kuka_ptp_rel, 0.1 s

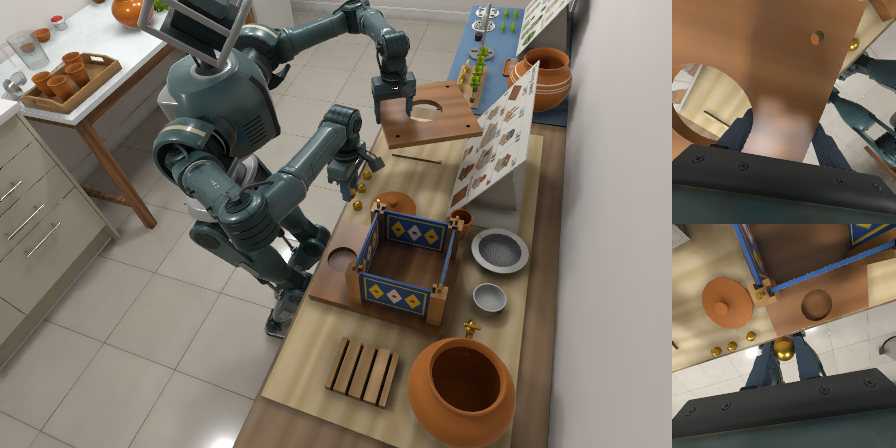R joints 109 42 -97 118 -75 89 -92, 382 -140 208, 0 0 -100, -24 -97 0, 27. L joints 95 41 -83 104 -83 99 -6, 444 159 209, 0 -1 -100, -94 -34 0, 74. Torso joints 387. Base. Camera 575 -818 955, -21 60 -78, 97 22 -9

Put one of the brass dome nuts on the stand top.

R: PTP_REL {A1 0.00, A2 -0.10, A3 0.00, A4 -0.05, A5 0.01, A6 0.01, A7 0.04}
R: GRIP(1.2)
L: PTP_REL {A1 -0.02, A2 0.07, A3 0.00, A4 0.00, A5 0.00, A6 -0.03, A7 -0.07}
L: GRIP(63.9)
SET_base({forward -3.7, left -14.3, turn_left -2.15})
